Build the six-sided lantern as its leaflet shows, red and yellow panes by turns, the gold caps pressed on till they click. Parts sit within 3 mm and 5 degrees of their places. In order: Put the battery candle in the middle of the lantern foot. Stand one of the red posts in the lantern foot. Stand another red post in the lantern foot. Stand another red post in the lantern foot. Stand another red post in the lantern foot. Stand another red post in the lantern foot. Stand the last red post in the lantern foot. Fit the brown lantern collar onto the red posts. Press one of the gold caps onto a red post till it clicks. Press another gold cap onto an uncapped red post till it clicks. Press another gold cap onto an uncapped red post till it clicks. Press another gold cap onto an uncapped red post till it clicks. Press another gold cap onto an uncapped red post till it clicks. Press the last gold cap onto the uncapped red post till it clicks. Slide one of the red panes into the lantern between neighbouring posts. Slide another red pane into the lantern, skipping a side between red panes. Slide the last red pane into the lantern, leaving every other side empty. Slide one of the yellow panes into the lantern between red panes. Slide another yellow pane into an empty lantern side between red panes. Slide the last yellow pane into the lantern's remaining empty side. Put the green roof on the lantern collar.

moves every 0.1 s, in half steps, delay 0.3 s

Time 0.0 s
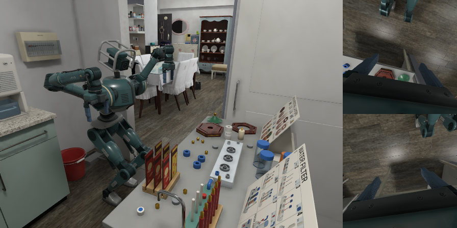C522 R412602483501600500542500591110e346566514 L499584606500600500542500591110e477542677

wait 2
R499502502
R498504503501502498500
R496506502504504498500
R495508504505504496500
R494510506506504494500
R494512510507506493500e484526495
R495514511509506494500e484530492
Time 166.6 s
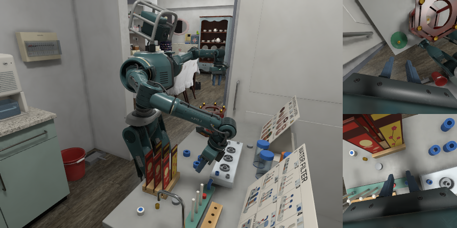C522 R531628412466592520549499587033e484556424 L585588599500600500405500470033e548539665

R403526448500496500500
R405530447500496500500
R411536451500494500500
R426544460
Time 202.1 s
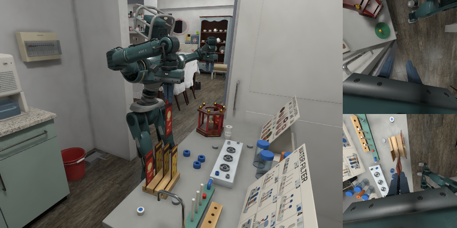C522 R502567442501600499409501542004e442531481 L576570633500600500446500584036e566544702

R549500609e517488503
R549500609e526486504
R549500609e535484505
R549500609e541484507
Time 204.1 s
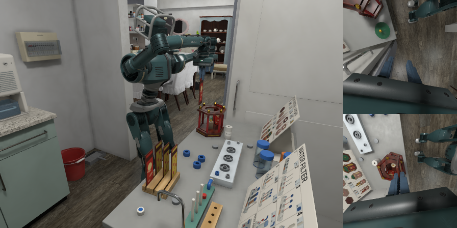C522 R552567553501600500410501544004e490515506 L576570633500600500446500584036e566544702

R505532508
R500524500
R500514500500502500500
hold
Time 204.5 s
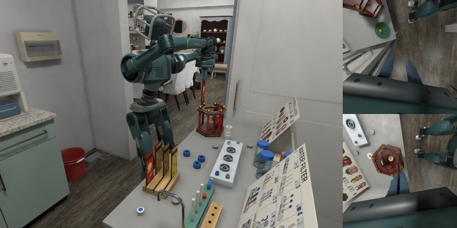C522 R556571563501600500410501544004e498516515 L576570633500600500446500584036e566544702

hold
hold
hold
hold
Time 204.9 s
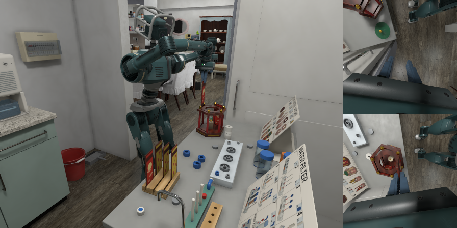C522 R556574563501600500411501545004e499517514 L576570633500600500446500584036e566544702

R498506499
R498512499
R498518499
R500520500
R500516500
R500506500500498500500
hold
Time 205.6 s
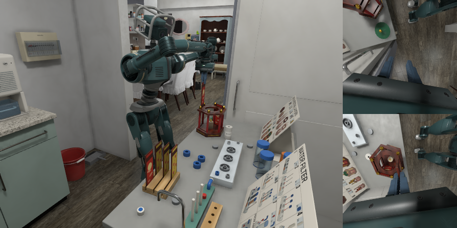C522 R556576562501600500411501545004e499518514 L576570633500600500446500584036e566544702

hold
R500520500
R500544500
R500570500e512526496
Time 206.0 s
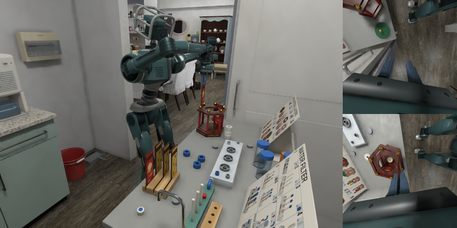C522 R556578562501600500410501544004e499519513 L576570633500600500446500584036e566544702

R501586498e514532497
R500596500e517540496
R502594501e517542499
R501576503
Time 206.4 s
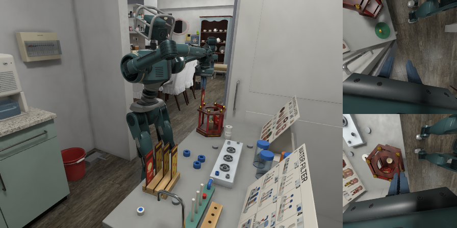C522 R556586562501600500410501544004e500523512 L576570633500600500446500584036e566544702

R499560502
R500544500
R498534499
R500528500
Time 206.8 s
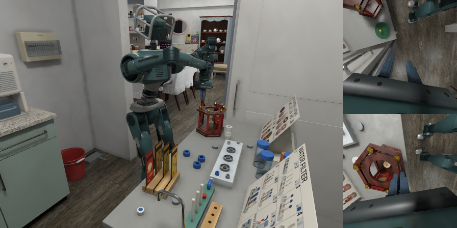C522 R556605562500600500410500544004e504531512 L576570633500600500446500584036e566544702

R500526500
R500516500
hold
hold
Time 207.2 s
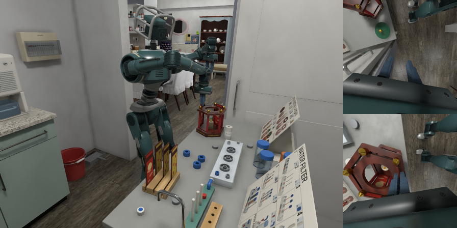C522 R556613562501600500410501544004e505535512 L576570633500600500446500584036e566544702

R500502500500500500518
hold
hold
hold
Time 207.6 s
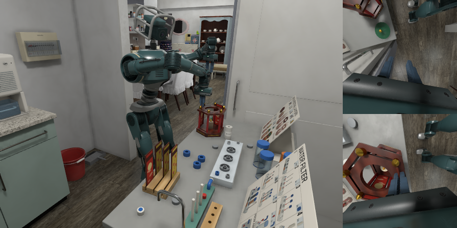C522 R556615562501600500410501544004e506536512 L576570633500600500446500584036e566544702

hold
hold
R500488500
R500470500
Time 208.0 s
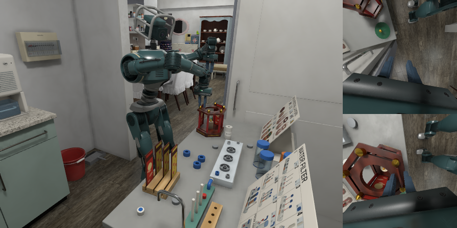C522 R556615562501600500410501544022e506537512 L576570633500600500446500584036e566544702

R495458492e489472495
R489458479
R478466456
R466474431
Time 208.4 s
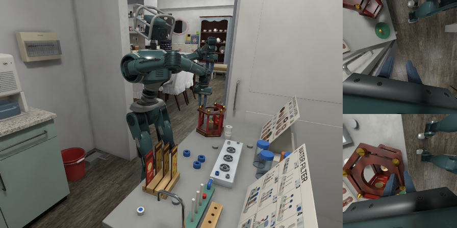C522 R556612562501600500410501544022e505535512 L576570633500600500446500584036e566544702

R457480411
R450486402e423490435
R447494400e420492440
R446498398e416496445
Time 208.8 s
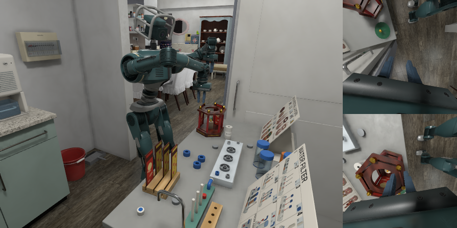C522 R552605554501600500410501544022e498531505 L576570634500600500446500584036e566544702

R449498397
R448500399
R448500399
R448500399e413510469
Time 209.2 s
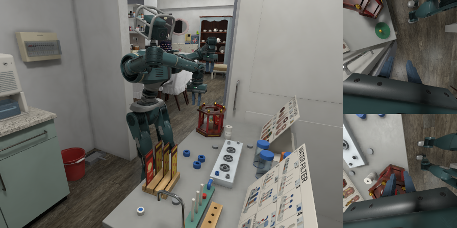C522 R541603533501600500410501544022e481529492 L576570633500600500446500584036e566544702

R448500399e416510475
R448500399499498502500e422512481
R449500397e424516485
R449500397e426518489
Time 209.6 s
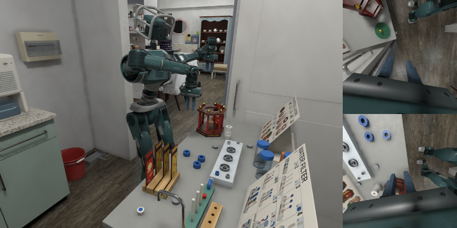C522 R530603512501600500410501544022e463532484 L576570633500600500446500584036e566544702

R450500400e433518493
R448500399e436516497
R448500399e443516500
R446500398e454512502
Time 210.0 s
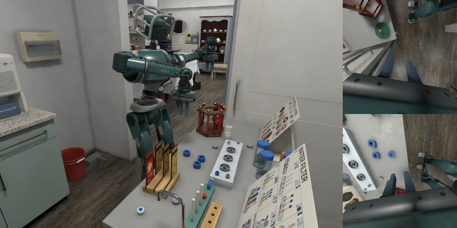C522 R520603491501600500410501543022e446535480 L576570633500600500446500584036e566544702

R448500399
R449500397
R448500399
R448502399
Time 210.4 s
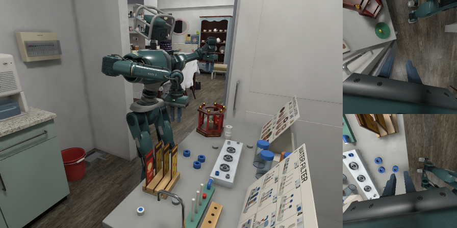C522 R509603470501600500410501543022e435538480 L576570633500600500446500584036e566544702

R450502400
R448502399e506500499
R450504400
R451504401498498499500
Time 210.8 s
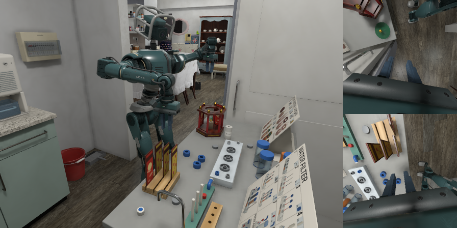C522 R498603449501600500410501543022e430541480 L576570633500600500446500584036e566544702

R456512416
R466516434
R480520457
R493526481
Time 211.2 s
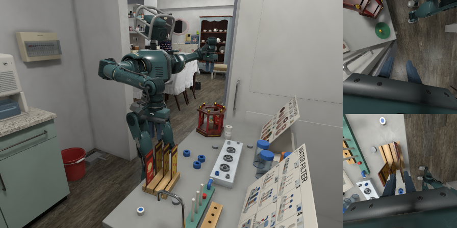C522 R487604429501600500410501543022e432542480 L576570633500600500446500584036e566544702

R500526496
R501518498
R500510500
hold
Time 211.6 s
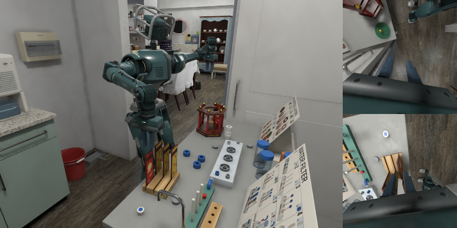C522 R482608419501600500410501543022e437545479 L576570633500600500446500584036e566544702

hold
hold
hold
hold
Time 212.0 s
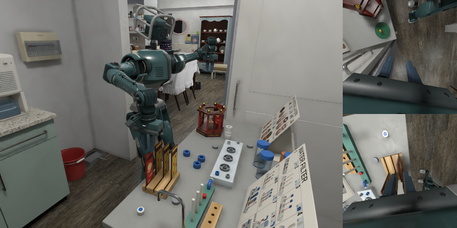C522 R482610419501600500410501543022e437546479 L576570633500600500446500584036e566544702

R502516501
R503530499501500503500
R501530498
R500520500500500500500
R499510502
hold
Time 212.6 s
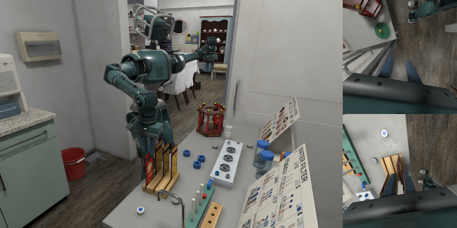C522 R482614419500600500410500543022e438547479 L576570633500600500446500584036e566544702

hold
R500500500500500500478
hold
hold
hold
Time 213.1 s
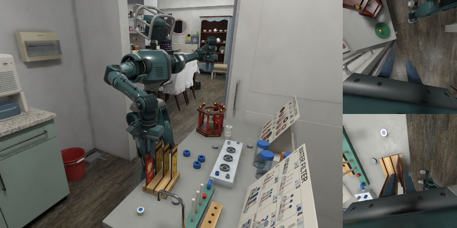C522 R482616419501600500410501543022e438549478 L576570633500600500446500584036e566544702

hold
hold
hold
hold
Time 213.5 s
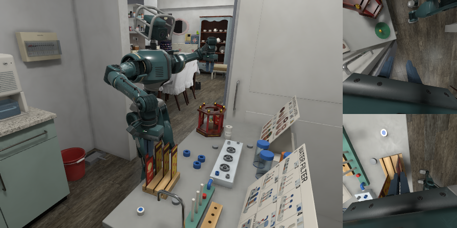C522 R482616419501600500410501543004e438549478 L576570633500600500446500584036e566544702

R500480500
R500454500e496476502
R500424500e496466502
R500404500e501460503
R500390500
R500386500
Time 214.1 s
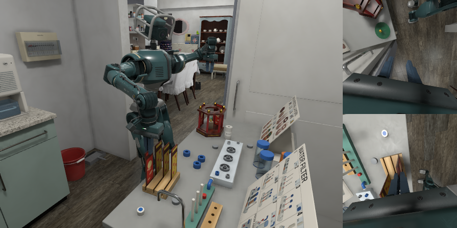C522 R482612419501600500410501543004e438546479 L576570633500600500446500584036e566544702

R500384500
R502388501
R507402507502506501500
R514424519500512500500
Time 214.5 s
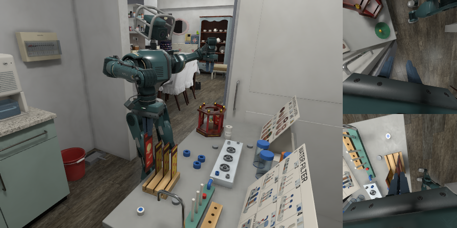C522 R482590419501600500410501543004e438538480 L576570633500600500446500584036e566544702

R527454536499516502500e495474508
R540474556500516500500e481480507
R558490577500520500500e481488504
R566498587501522498500e485494502
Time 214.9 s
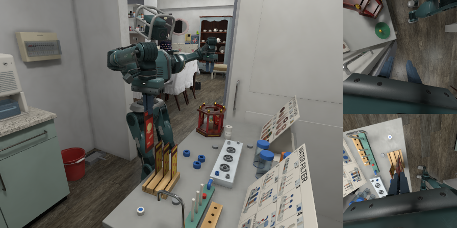C522 R483570421501600500411501546004e442531481 L576570633500600500446500584036e566544702

R571500594503522499500e496492502
R571500594503522499500e508490503
R572500595501524498500e517486503
R572500595501524498500
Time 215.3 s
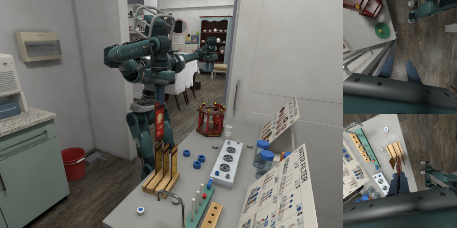C522 R494567435501600499419501558004e438528482 L576570633500600500446500584036e566544702

R571500594500524500500
R571502594500524500500
R571500594501524498500e546478510
R569500593503524499500e551474513
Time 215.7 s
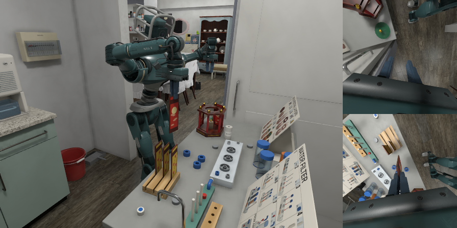C522 R509566454501600500429501571004e440526483 L576570633500600500446500584036e566544702

R570500591502522501500e556476516
R572500593500522500500e561478520
R571500594501524498500e563478523
R569498593501524498500e566480527
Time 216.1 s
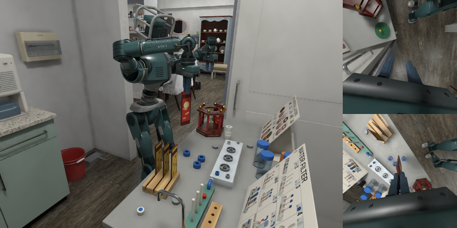C522 R523566474500600500442500582004e450522485 L576570633500600500446500584036e566544702

R569500593501524498500e572482531
R571500594500524500500e574482540
R572500593500522500500e575484545
R572500593501522498500e575488550
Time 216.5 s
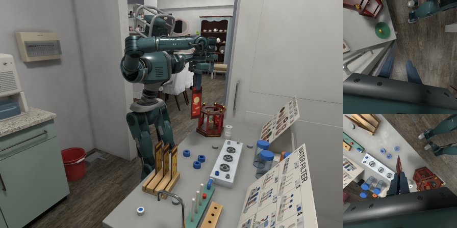C522 R538566493500600500457500590004e463517490 L576570633500600500446500584036e566544702

R569500593501524498500e573492553
R569500593500524500500e573494560
R569500593500522500500e574498566
R566502587499520497500e567504566
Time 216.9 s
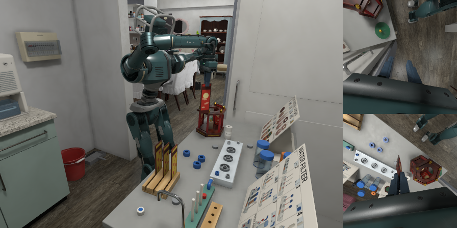C522 R553566513500600500472500596004e479514499 L576570633500600500446500584036e566544702

R553510569501516498500e553510555
R536520548501512498500
R520530524
R506532509
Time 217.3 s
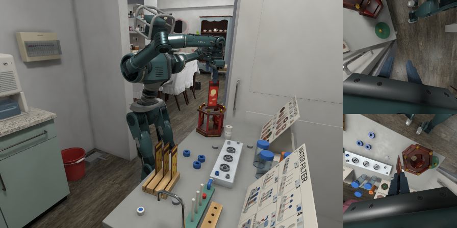C522 R567567532500600500488500599004e495513512 L576570633500600500446500584036e566544702

R500524500
R501514498
R500506500
R500502500
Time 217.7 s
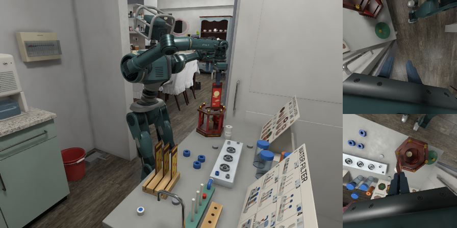C522 R572572538501600501494500600004e500516517 L576570633500600500446500584036e566544702

hold
hold
hold
R500504500
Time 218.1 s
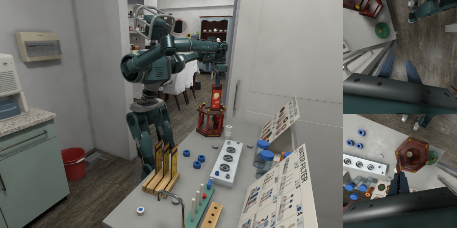C522 R572574538501600501494500600004e500517516 L576570633500600500446500584036e566544702

R498510499499500502500
R498518499
R500522500
R500516500
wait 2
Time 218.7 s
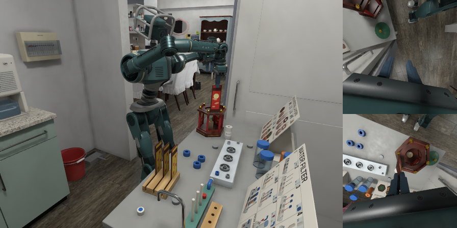C522 R572576538500600500494500600004e500518516 L576570633500600500446500584036e566544702

hold
R500520500
R500544500e505512496
R500570500e509524494
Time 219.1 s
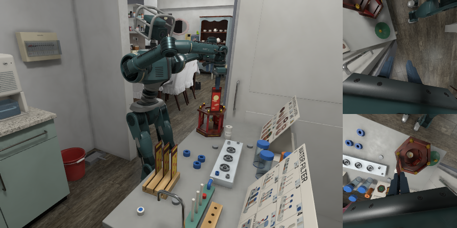C522 R572578538500600500494500600004e501519516 L576570633500600500446500584036e566544702

R500586500e510532492
R500598500e513540491
R500594500e513540494
R500576500
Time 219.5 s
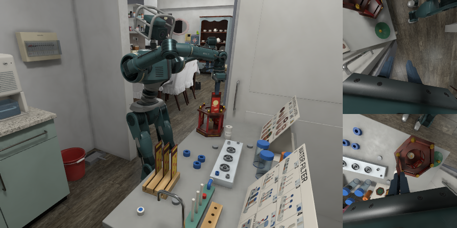C522 R572588538500600500494500600004e502521515 L576570633500600500446500584036e566544702

R500560500
R502544501
R500536500
R500528500
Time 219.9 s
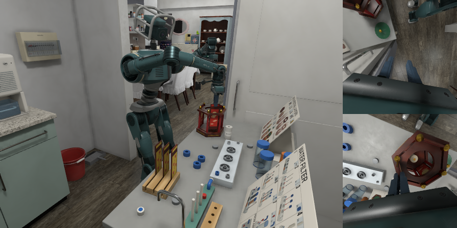C522 R572606538500600500494500600004e504530514 L576570633500600500446500584036e566544702

R498526499
R498516499
hold
hold
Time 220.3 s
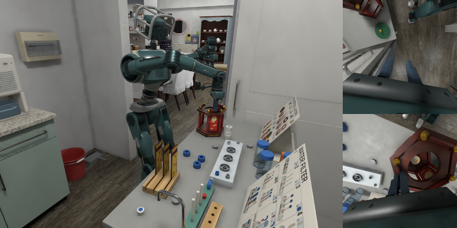C522 R573613538500600500494500600004e506534513 L576570633500600500446500584036e566544702

R500502500500500500518
hold
R500500500
hold
hold
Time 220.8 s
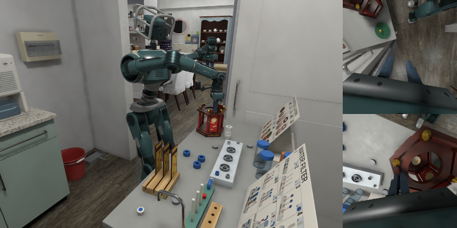C522 R572614538501600500494500600007e506535513 L576570633500600500446500584036e566544702

hold
R500490500
R500474500e498482503
R495464492500498500500e489472498
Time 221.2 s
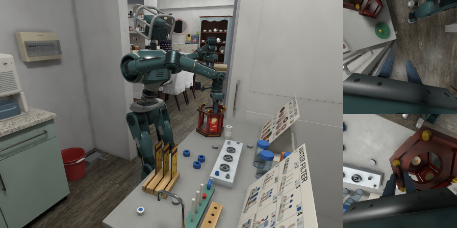C522 R572615538501600500494500600022e506535513 L576570633500600500446500584036e566544702

R487466480500494500500e482476487
R475474458500488500500
R462482433500480500500
R452488415500476500500
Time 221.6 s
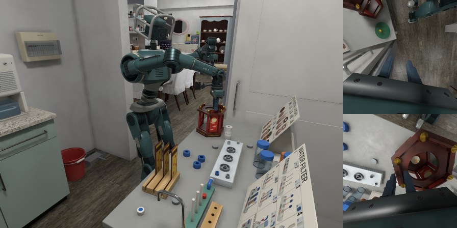C522 R572609537501600500493500600022e505532513 L576570634500600500446500584036e566544702

R445492404500474500500e439492440
R443494403499474502500e433490446
R441494402499472502500e432500447
R441496402500472500500e429504451
